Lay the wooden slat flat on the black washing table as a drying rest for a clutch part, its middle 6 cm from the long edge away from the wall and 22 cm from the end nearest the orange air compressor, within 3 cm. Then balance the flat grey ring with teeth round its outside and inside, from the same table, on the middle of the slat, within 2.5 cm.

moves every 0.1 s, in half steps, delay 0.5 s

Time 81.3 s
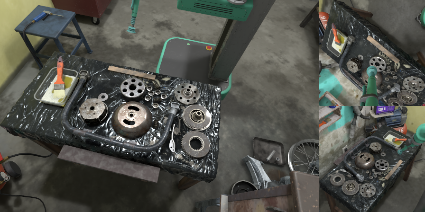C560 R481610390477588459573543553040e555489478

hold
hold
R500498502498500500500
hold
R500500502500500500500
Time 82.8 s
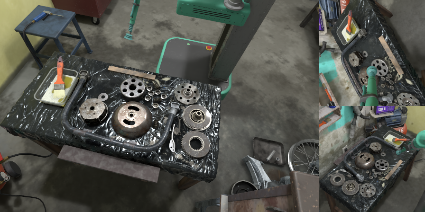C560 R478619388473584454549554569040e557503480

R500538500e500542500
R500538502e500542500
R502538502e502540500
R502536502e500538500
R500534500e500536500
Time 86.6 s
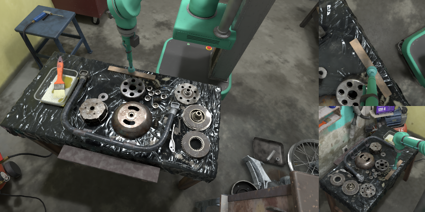C560 R478660387500600500557501582040e536543454

R502506502
R500506502
R500506502
R500508500
R502508500
R502508502
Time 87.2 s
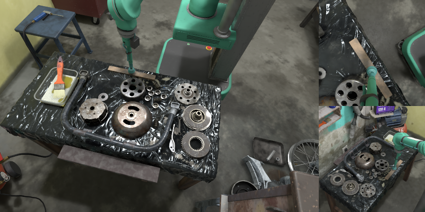C560 R478662387500600500557500582000e535544453

R500508502
R500510500
R500500500
hold
hold
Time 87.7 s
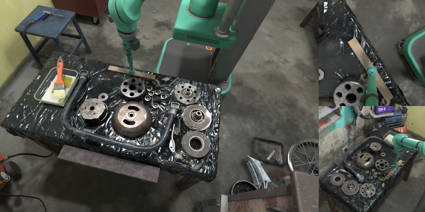C560 R478664387500600500557501582000e535545453

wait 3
R498488500
R494474501
R471464505
R446464507
R423472510
R409480512
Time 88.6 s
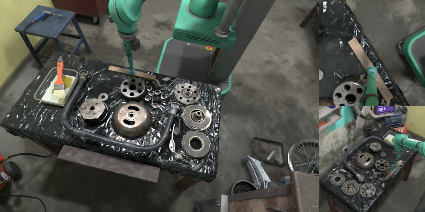C560 R478664387500600500557500582000e535544453

R403492513
R405500513
R411506512
R419512509502502502500
R436518508
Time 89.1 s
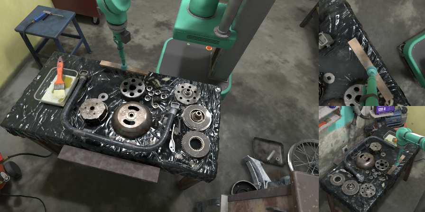C560 R465656389500600499557500582000e527545452

R454522507
R473520504
R488516502
R496508501
hold
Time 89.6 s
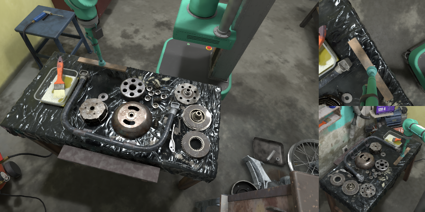C560 R441658392501600500557499582000e512554448

Re500508500
hold
hold
hold
hold
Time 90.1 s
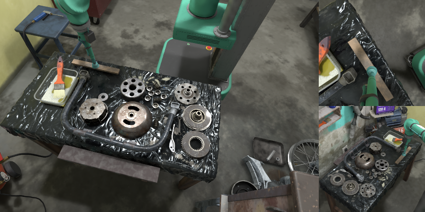C560 R436662393500600500557500582000e510557448

R498500500
hold
hold
R500500500
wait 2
R500500502
R502504502
R504508503
R502508500
R500508500
R500510500
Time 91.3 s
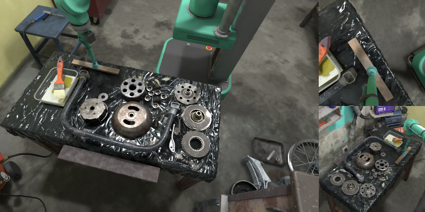C560 R436662392500600500557500582000e510558448

R500510500
R500500500
hold
hold
hold
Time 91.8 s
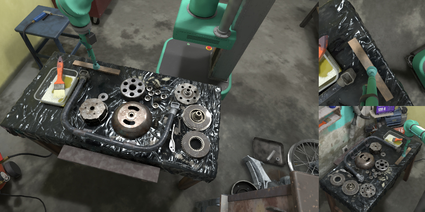C560 R437664393500600500557500582000e510558447

hold
hold
R500500502500500500530
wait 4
R500496500
hold
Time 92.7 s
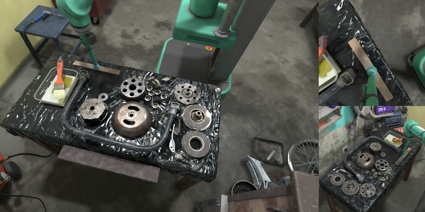C560 R437664393500600500557500582000e510558448

R500496502
R500490502498500500500
R502478502498500502500
R502462498495498503500
R511442492491496509500
R522428487486494512500
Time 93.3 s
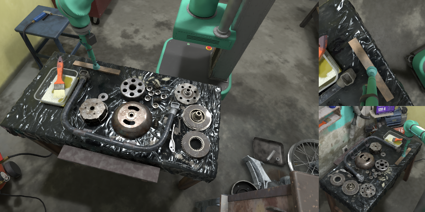C560 R436664393500600500557500582040e510558448

R538424476481492515500
R550434464479490515500
R562442455479490515500
R569450450479490515500
R575458447479488515500
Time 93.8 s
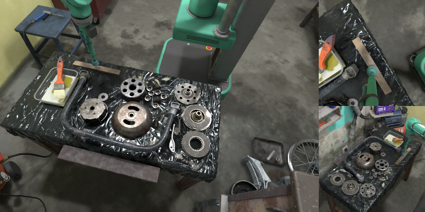C560 R439652391494600493555509583040e517549453

R580464446477486515500
R580470442476484512500
R580474442476484512500
R582480442476484510500
R583482440477482506500
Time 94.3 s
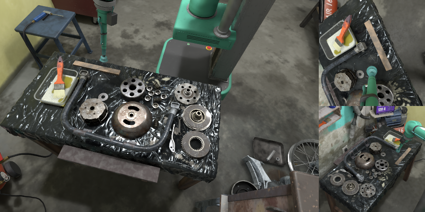C560 R456638379480594472543534584040e538537463

R583486440477482502500
R583490440480482501500
R583492440484480497500
R585496441493480495500
R585498441501480494500
